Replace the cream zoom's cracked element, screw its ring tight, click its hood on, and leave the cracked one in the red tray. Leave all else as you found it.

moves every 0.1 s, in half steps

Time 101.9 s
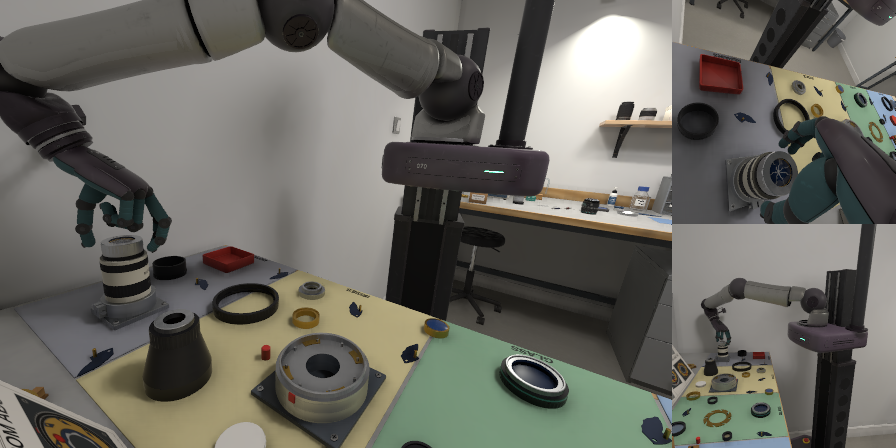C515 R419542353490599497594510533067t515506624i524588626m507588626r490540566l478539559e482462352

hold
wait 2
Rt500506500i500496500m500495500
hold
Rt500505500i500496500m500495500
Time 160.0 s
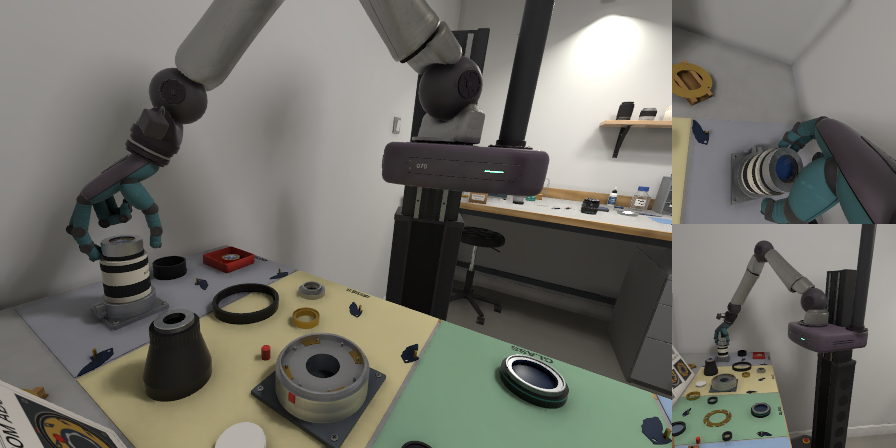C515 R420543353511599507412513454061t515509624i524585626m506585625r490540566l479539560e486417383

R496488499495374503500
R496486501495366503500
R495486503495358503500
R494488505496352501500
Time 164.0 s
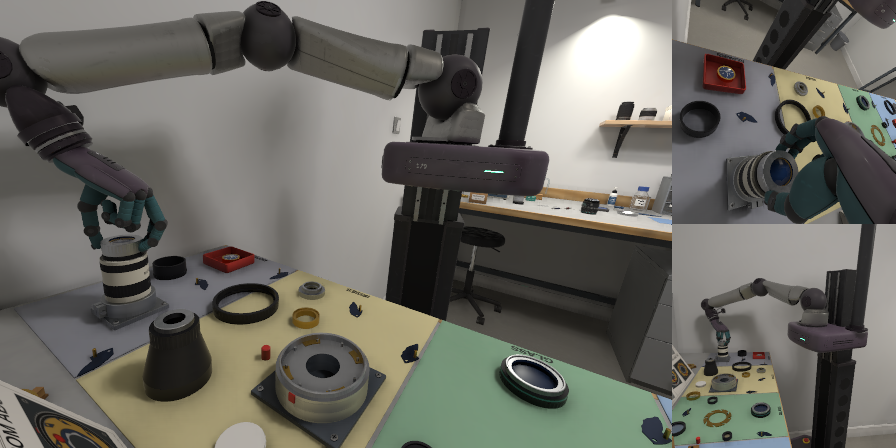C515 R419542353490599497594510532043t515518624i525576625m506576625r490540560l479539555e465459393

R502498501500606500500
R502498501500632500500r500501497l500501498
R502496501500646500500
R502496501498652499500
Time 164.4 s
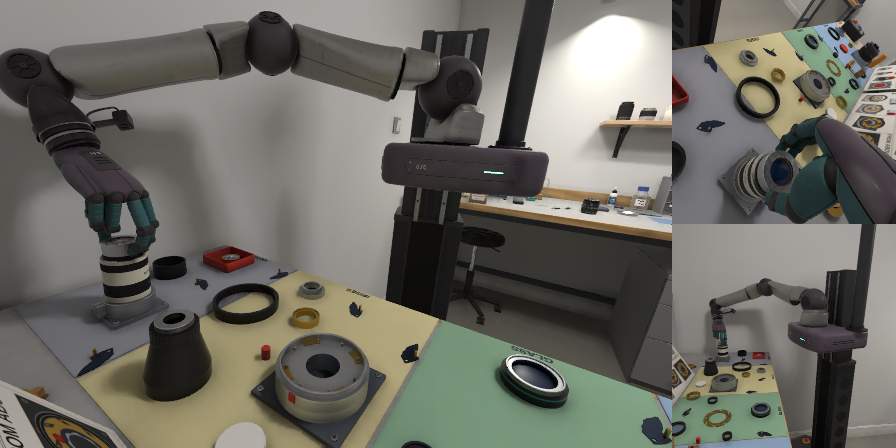C515 R419542353490599504594511467043t514518624i525576625m507576625r491541557l479540552e464459403

R502496501498652499500t506542485r499501499l500501499
R502496501498654501500
R502496501499654502500e536420595
R501496502499654502500t507542485r500501499l500501499
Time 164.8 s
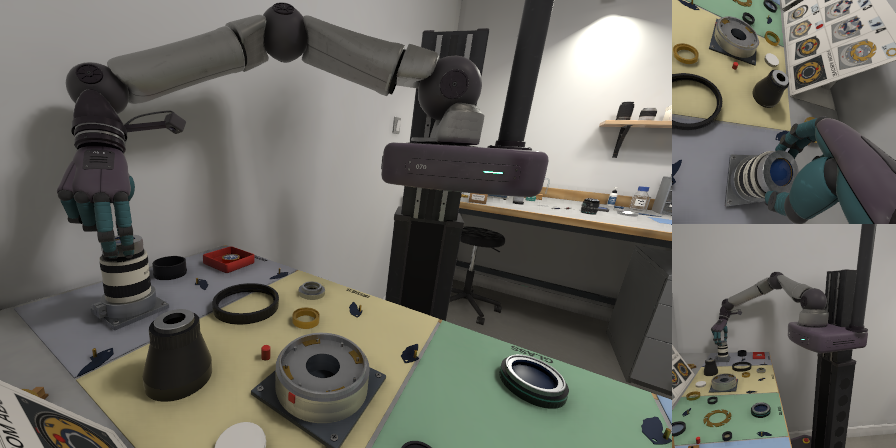C515 R419542353496599511540511409043t514518624i525576625m507576625r490542557l478541552e467449419

R501496502498654501500
R503498503498652501500
R506498502499652502500
R506498502500648500500
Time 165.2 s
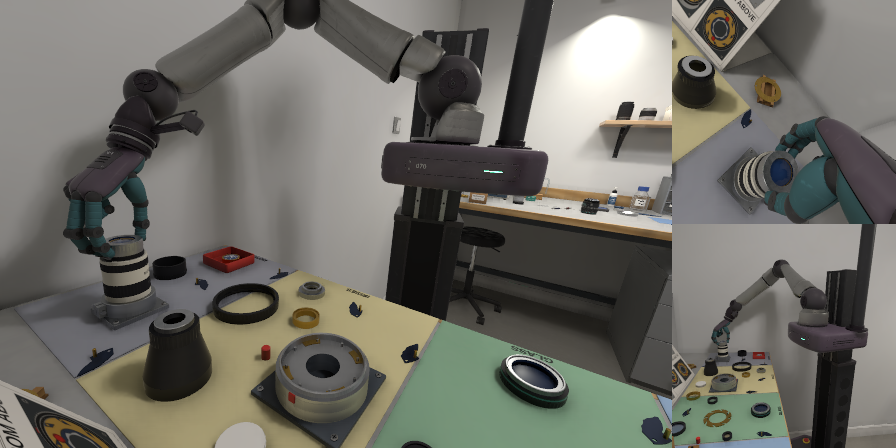C515 R419542353505599510461511409043t514518624i525576625m507576625r490542556l478542551e474433421

R505500504500642500500
R505500504499634502500
R505500506501628502500
R505498506502622501500t510542485i496479495r500501500e590474253
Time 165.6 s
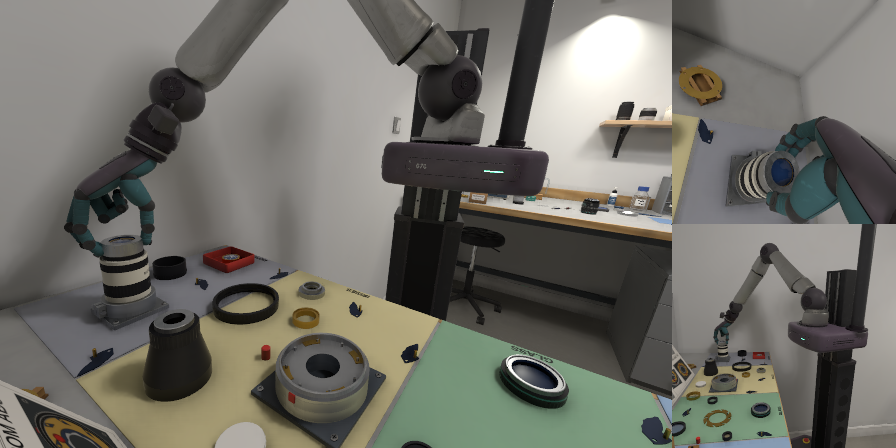C515 R419542353510599504411511457043t513518624i525576625m507577625r490542556l478542551e483418393

R505498506504622501500e600508252
R505498504504624499500
R505498504504634499500
R506498502504642501500
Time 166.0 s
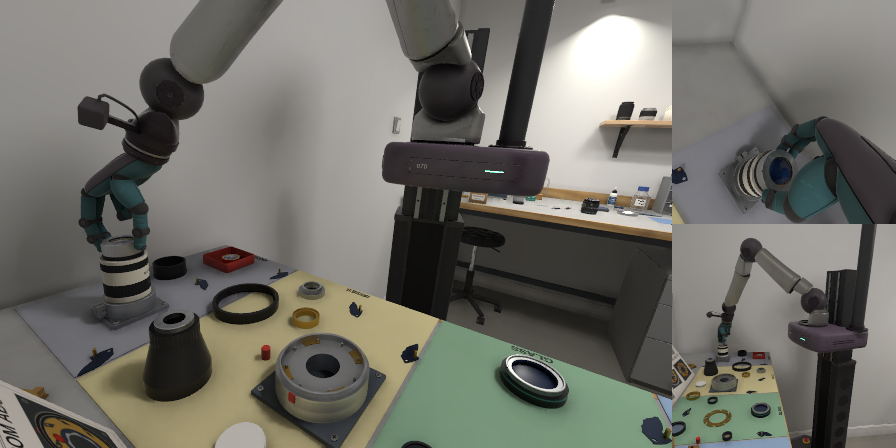C515 R419542354511599496403512522043t519518625i524577625m506576624r490543556l478542551e498421358

R504496499504648501500
R505496497504650501500t502542484i498477494m499481495
R503496497502652501500
R503496497502652499500
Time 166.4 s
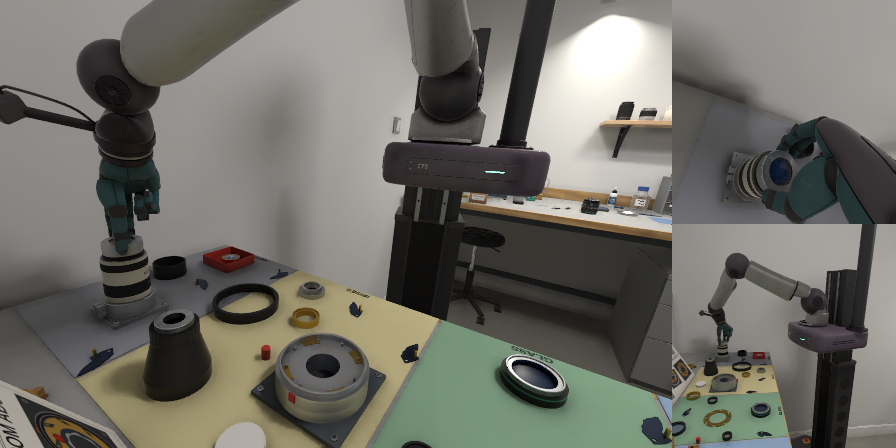C515 R419542353505599490449511585043t518518625i524576625m506575625r490543556l478542551e509439336

R503498497502652499500
R502498499501652498500
R502498499501652498500
R502498499501650498500
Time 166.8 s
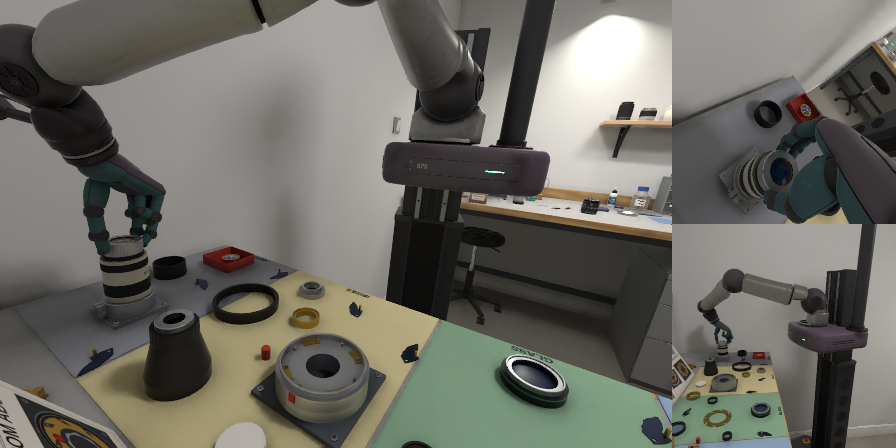C515 R419542353496599490527511596043t516518624i524576625m506576625r490543556l478542551e500454337

R502498499499636498500
R502498499499616498500
R502498501498596499500
R502498501498580499500
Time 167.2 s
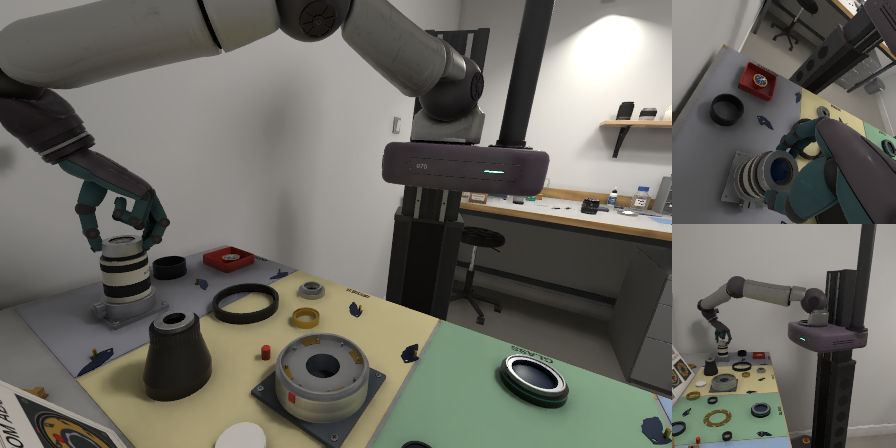C515 R419542353492599494577510562043t515518624i525576625m506576625r490543556l478542551e487460346

R502496501498566499500
R502498501498554499500
R504498501498542501500m500479493
R504496501498534501500
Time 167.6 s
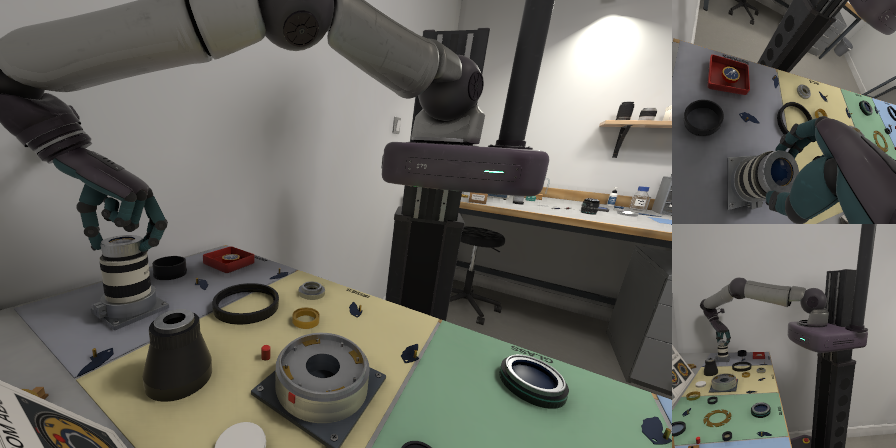C515 R419542353491600496592510538043t513518624i525576625m507577625r490543556l478542551e482461352

hold
hold
Rt512542484
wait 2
R502498499t510531492i496485497m498484496
Rt503509499i499496499m499495499
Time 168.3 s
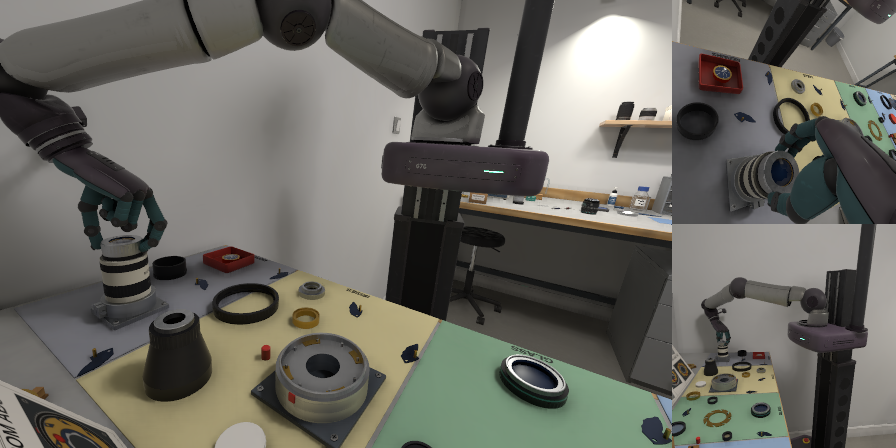C515 R419542353491600497594510532043t511518624i526576625m507577625r490543556l478542551e482461353

Rt500499500i500501500m500501500
R502496499t500497500i500503500m501503500
R502478501t501495500i500505500m500505500
R505458504500498500500t503482499i499517500m500517500r500500503l500499501
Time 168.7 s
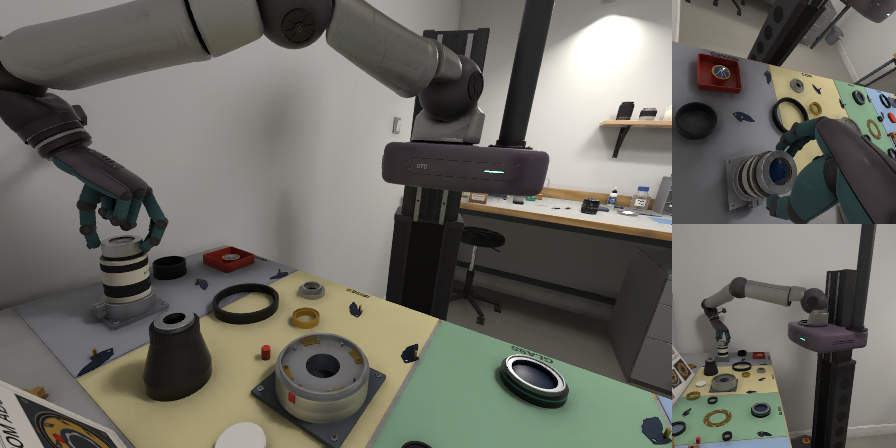C515 R419541353490599496594510532053t511513624i526581625m508582626r490543556l478542551e482460353

R517436520502474499500t503486500i498516500m499513500r500499504l501498505
R532428539503444497500t503493500i498507500m499505500r500498507l501497505e551442455
R543436563504420495500i499498500r500499504l501498505e575436439
R550454582504406495500t501502500r500500503l500499504e584436436
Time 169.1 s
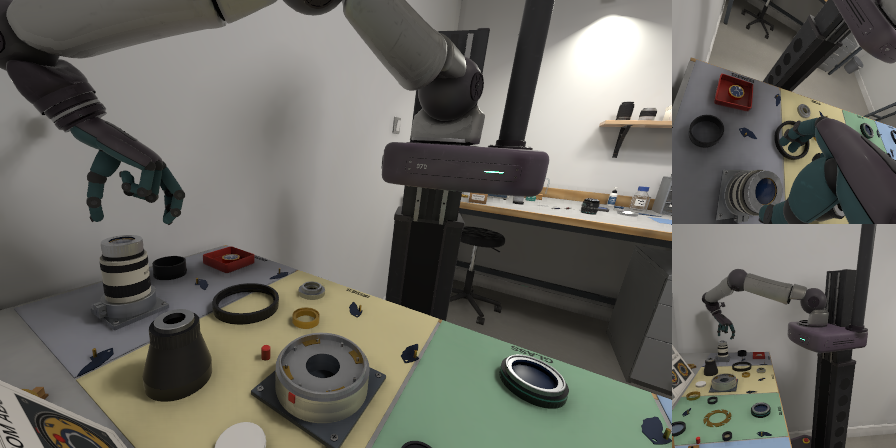C515 R423531359493600495582509556074t514502624i524591626m507591626r490542563l479539557e488452348

R539480598506400494500r500500502l500500503e576446448
R522504605508398494500e565460459
R497530606510398495500r500499501
R474554601509400497500r500499501
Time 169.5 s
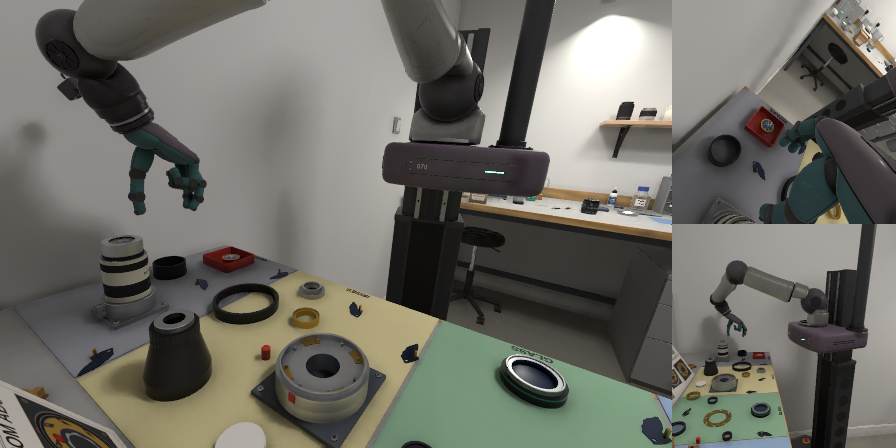C515 R426532374498600495542505591072t515503624i524590626m507591626r490541565l478539559e498445341

R456578589509406498500r500499501
R450596577509414498500r500499501
R455608558506428500500
R465610540506442500500
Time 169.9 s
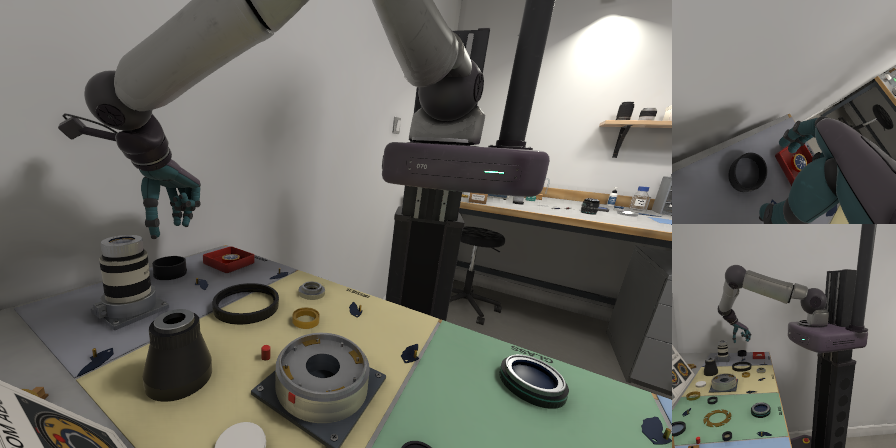C515 R418546385501600499499502600072t515503624i524590626m507591626r490540566l478539559e497449341

R478598523504458501500
R490580514502472501500
R496550507
hold
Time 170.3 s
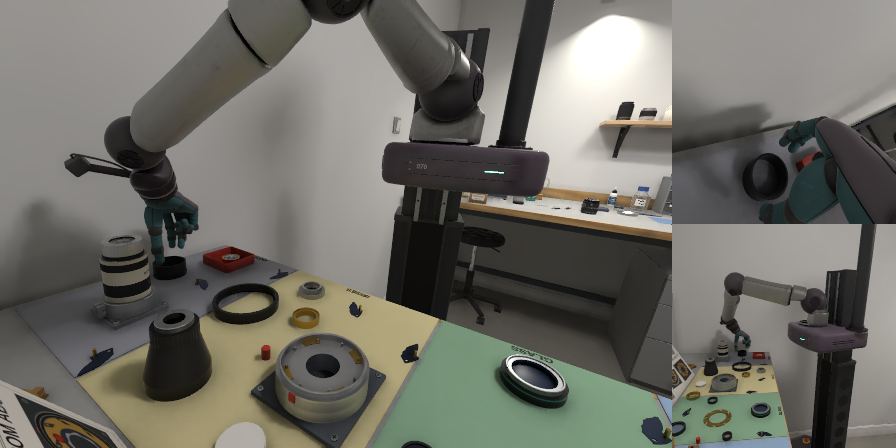C515 R416558387501600500484500599072t515503624i524590626m507591626r490540566l478539559e494457341

hold
R502502501
hold
hold
R504516501
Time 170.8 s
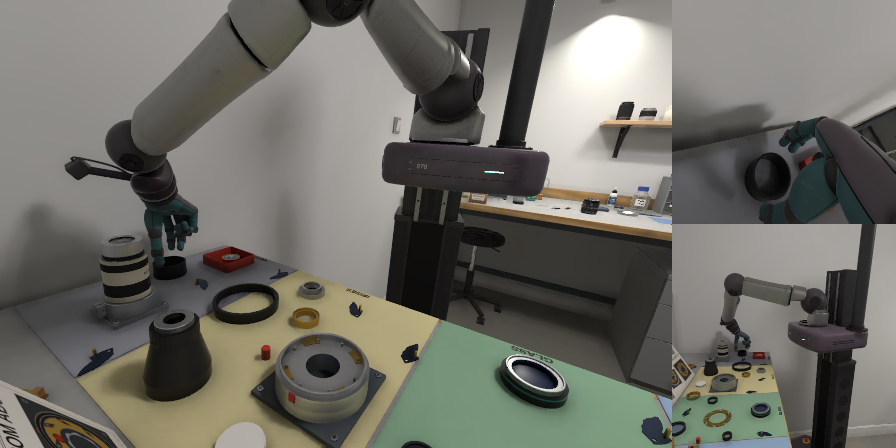C515 R416559387501600500483500599072t515503624i524590626m507591626r490540566l478539559e494457341

R504532501
R504542501
R502538501
hold
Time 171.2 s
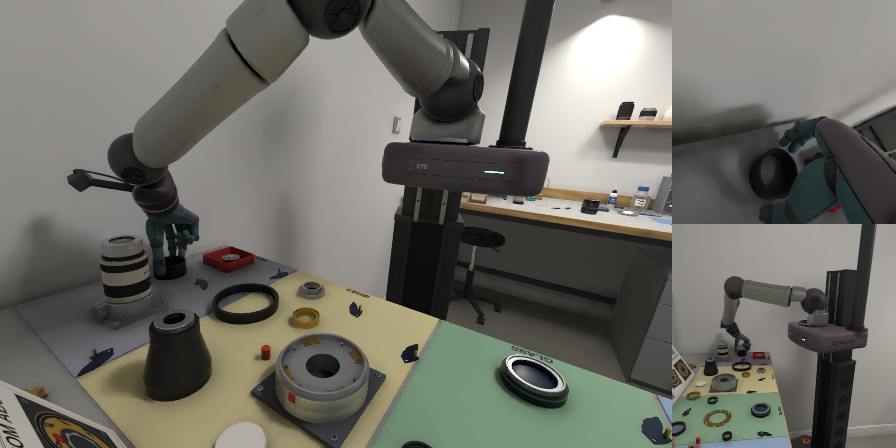C515 R416564387501600500483500599072t515503624i524590626m507591626r490540566l478539559e493461341

R502512501
hold
hold
hold
Rt500506500i500496500m500495500
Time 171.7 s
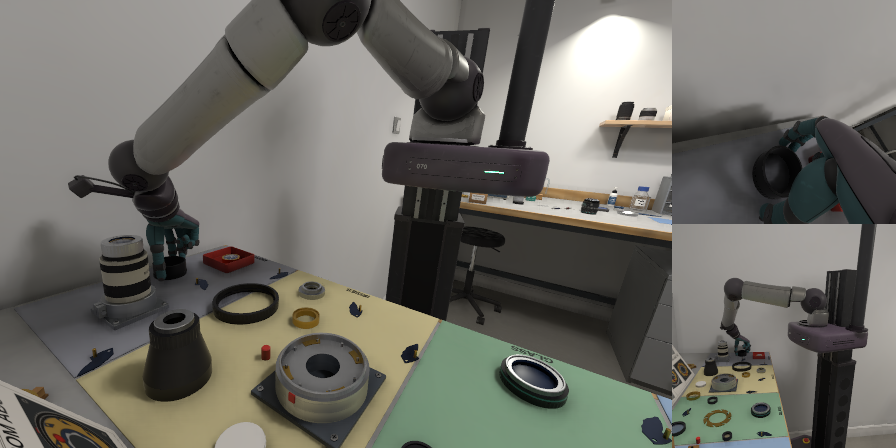C515 R416566387501600500483500599072t515503624i524590626m507591626r490540566l478539559e493462341

hold
R501500502t500506500i500496500m500495500
Rt500505500i500496500m500495500
Rt500505500i500496500m500495500
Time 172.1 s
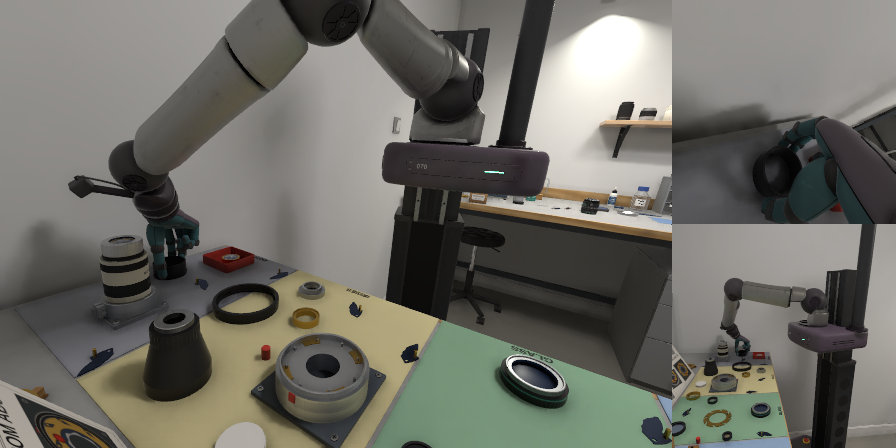C515 R416566387501600500483500599059t515510624i524585626m507584626r490540566l478539559e493462341

Rt500504500i500495500m500494500
Rt500499500i500495500m500499499
Rt501500500i499500500m500499499
Rt501520498i499493499m499491498r500501499l500500499
Rt503540490i498483497m499481495r500500497l501500498
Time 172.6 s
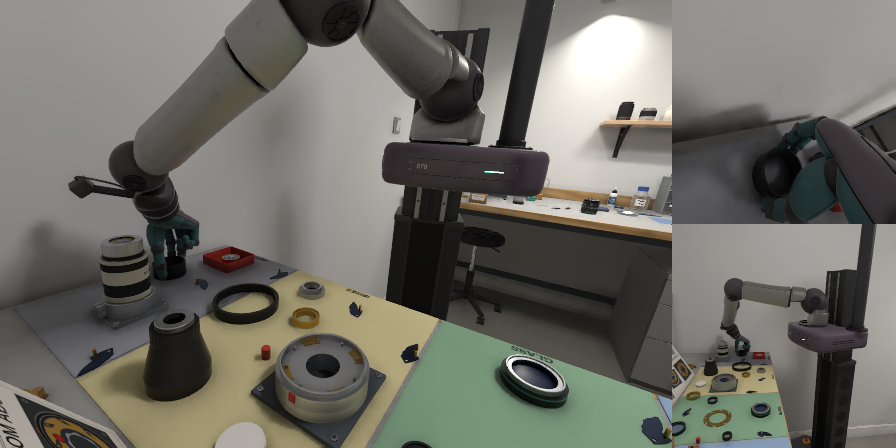C515 R416566387501600500483500599054t515512624i524582625m506581625r490540565l478539559e493463341

R502496501t505551482i498475495m499475492l501501497
R502484501t505549482m500475492r500500497
R502464501499498502500t505549481i498473494m500473491r500500497l501500498
R501434496499494502500r500500497l500500498
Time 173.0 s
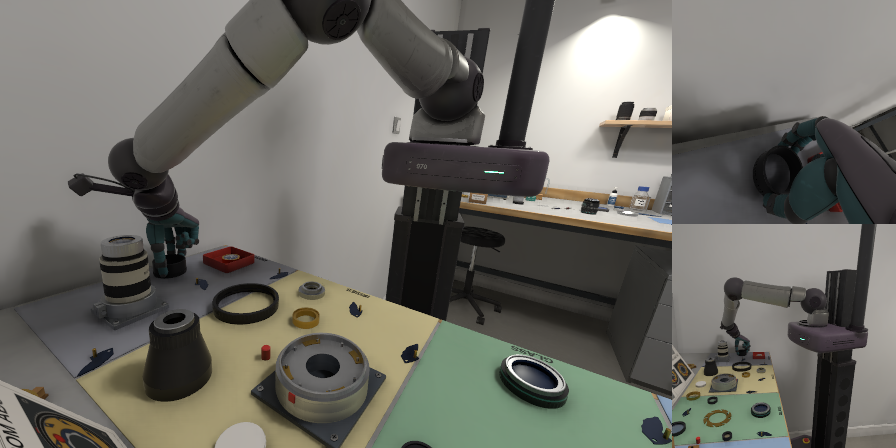C515 R416564387500600500483500599051t515515624i524581625m506581625r490540562l479540556e493461341

R503406489500490500500t504549481r500500497l500500498
R504384474500484500500
R506372458502478501500r500501497l500501498
R507374437500472500500
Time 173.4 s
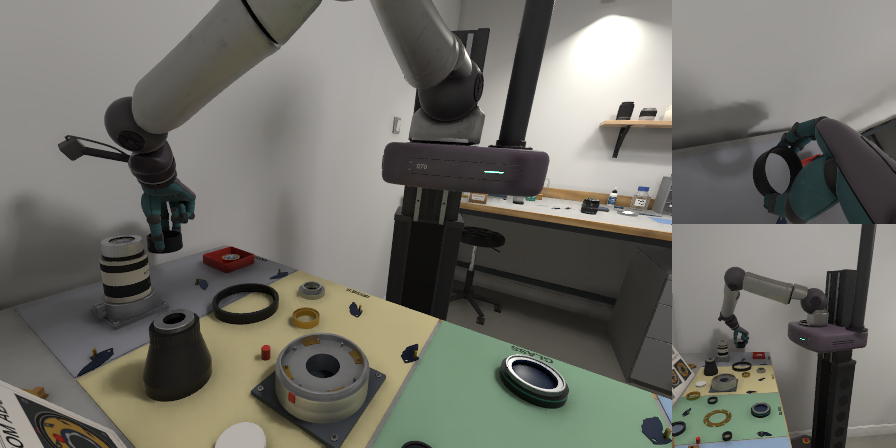C515 R416549384500600500476500597051t514515624i525581625m506581625r491540559l479540553e498450339

R509386415500466500500
R511406395500460500500t506549481m499472491r499501499l500501498
R511428380500456500500
R512458378500452500500
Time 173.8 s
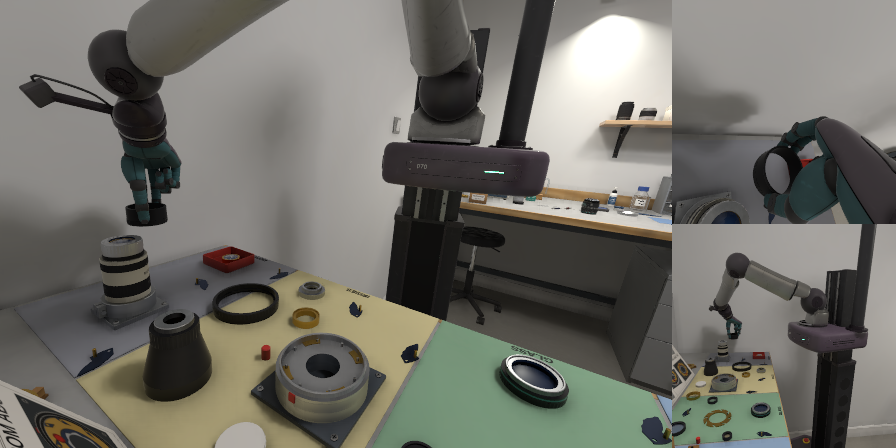C515 R418533369500600500457500590051t514515624i525581625m506581625r490541557l478542551e509438337

R512484386500454500500r500502499
R509508417500462500500
R506522447500474500500
R503522476500484500500
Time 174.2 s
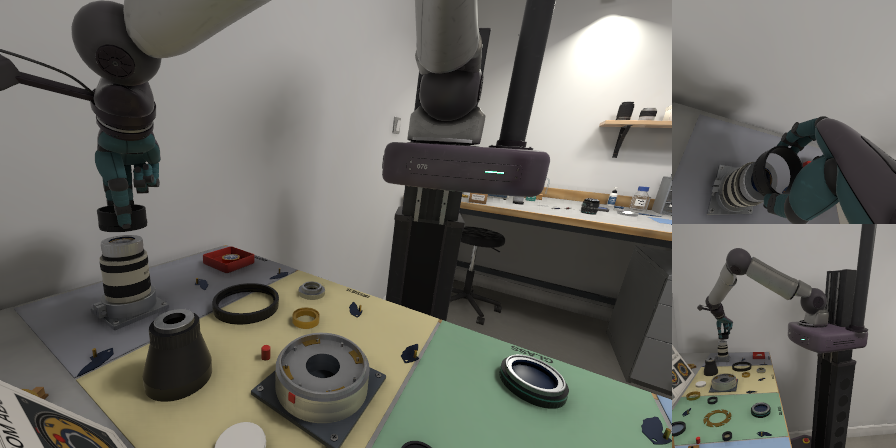C515 R419532354500600500439500579051t514515624i525581625m506581625r490543556l478542551e515436334

hold
hold
hold
hold
R501502502
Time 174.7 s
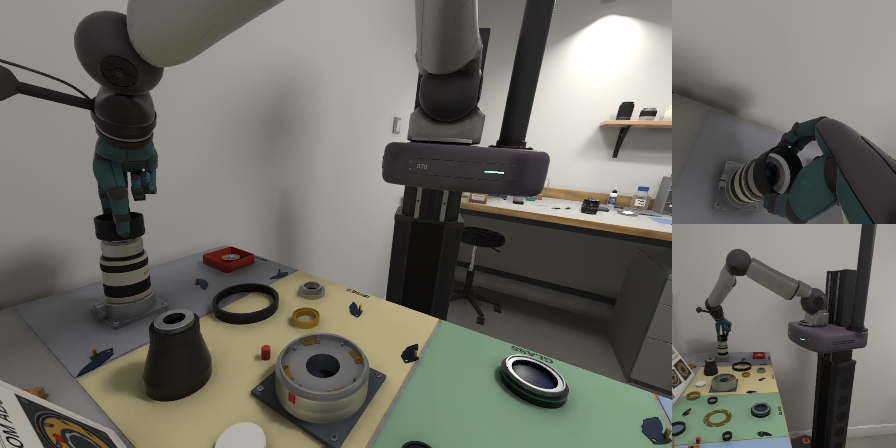C515 R419534353500600500436500577051t514515624i525581625m506581625r490543556l478542551e516437334

R501508504
R501518504
R501526502
R499530502
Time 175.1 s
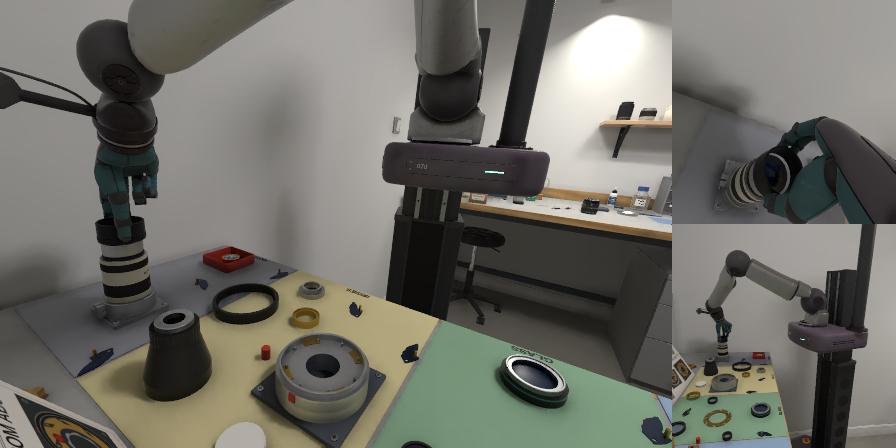C515 R419536353500600500436500577051t514515624i525581625m506581625r490543556l478542551e515438333

R500532500
R502532501
R502530501
R502528501
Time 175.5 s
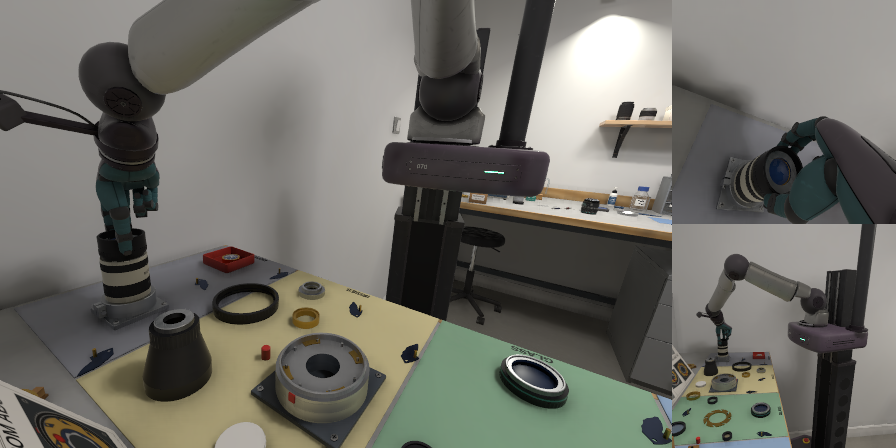C515 R419542353500600500436500577051t514515624i525581625m506581625r490543556l478542551e514442333

R501526502
R501528502
R501534502
R504534501
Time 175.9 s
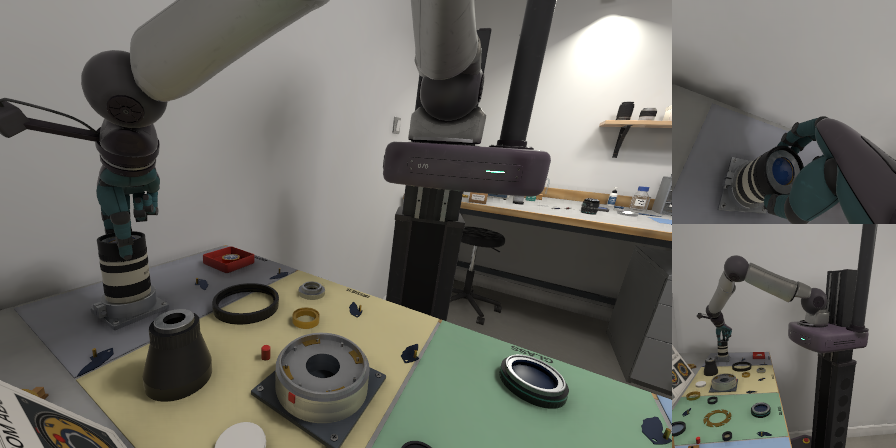C515 R419543353499600500436500577051t514514624i525580625m506580624r490543556l478542551e513443332

R504532501m500474492
R504522501
R504514501
R504508501
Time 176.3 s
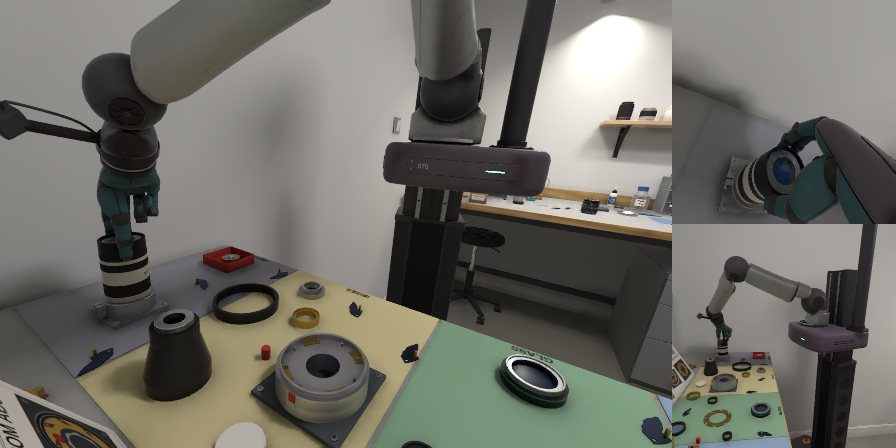C515 R419543353499600500436500577051t514514624i525580625m506580624r490543556l478542551e513443332

R504506501
R504504501
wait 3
R504500501
R504494501
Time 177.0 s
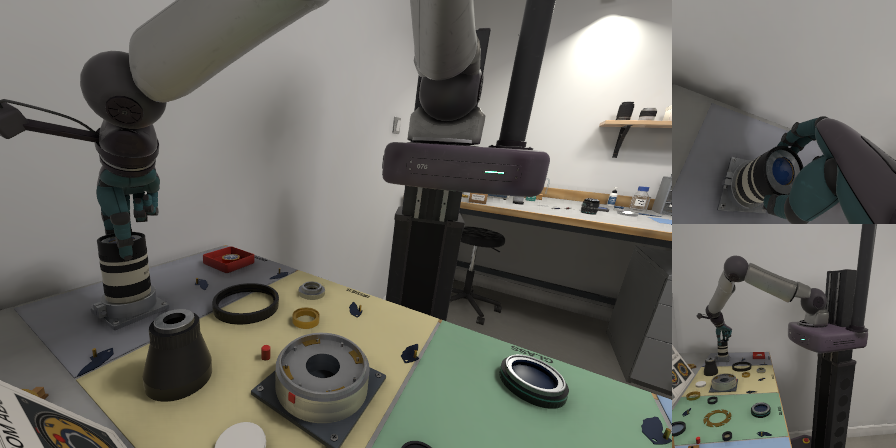C515 R419543353500600500436500577051t514514624i525580625m506580624r490543556l478542551e513443332

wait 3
R502498501t504540489i497480497m499480495
Rt501514498i499493499m500493499
R502500501t500499500i500501500m500501500
R502496501t500497500i500503500m500503500
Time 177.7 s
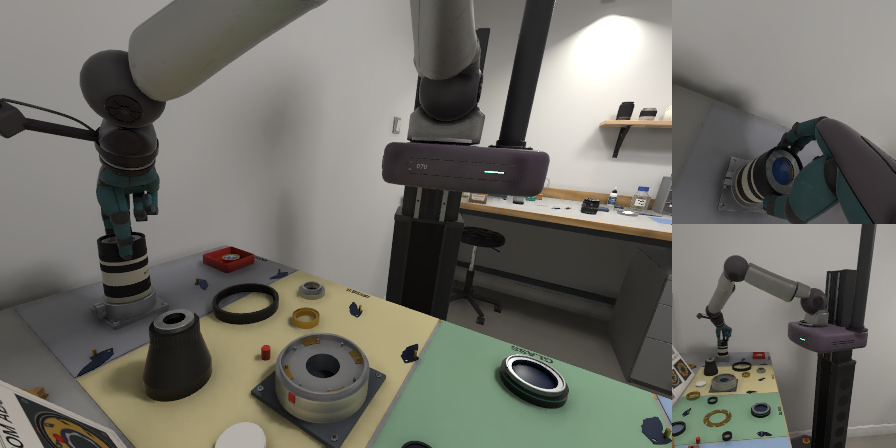C515 R419543353500600501436500577054t514512624i525581625m506581625r490543556l478542551e513442332

R502480501t500495500i500504500m500504500
R504458501t501483499i500516500m500516500r500498504l500499504
R511428505t501476498i499521499m500525500r500499503l500499503
R524408511i499515500m500519500r500498506l501498505
